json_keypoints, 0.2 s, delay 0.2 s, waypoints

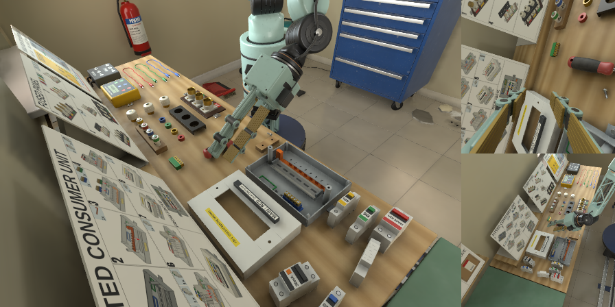R 869 202 106, 68 -38 -63, -63 15 -77, 62. Base. Camera 1275 465 534, -63 -39 -67, -44 89 -10
{"arm": {"points": [787.3, 248.0, 181.1, 894.2, 195.8, 137.1, 843.2, 207.8, 74.6]}, "base": [0.0, 0.0, 0.000]}

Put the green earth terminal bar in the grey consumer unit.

{"arm": {"points": [779.3, 144.5, 172.9, 895.2, 121.1, 125.8, 838.1, 74.3, 84.5]}, "base": [0.2, 0.5, -0.001]}
